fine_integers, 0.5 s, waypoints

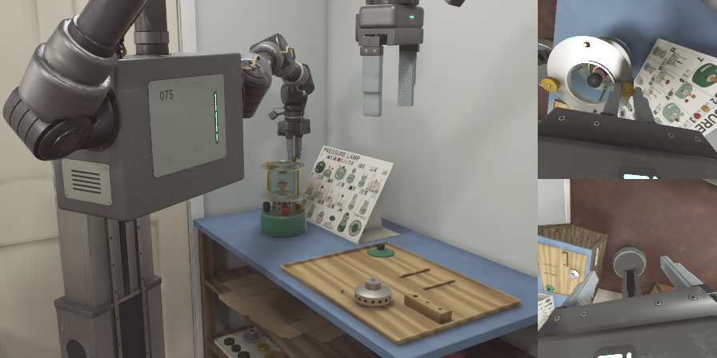R 555 -103 554, 0 0 -100, 0 -100 0, 110. L -135 866 248, 0 0 -100, 28 96 0, 23. Base. Camera 832 -853 639, -51 83 -23, 85 52 -2
55547,-10279,55416,-31401,23,31,11000,-13458,86582,24841,-4475,-31090,22,2254,0,0,0

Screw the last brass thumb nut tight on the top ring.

55522,-10246,55436,-31400,23,27,11000,-13561,86634,24916,-20509,-23767,-80,1865,-3,0,3
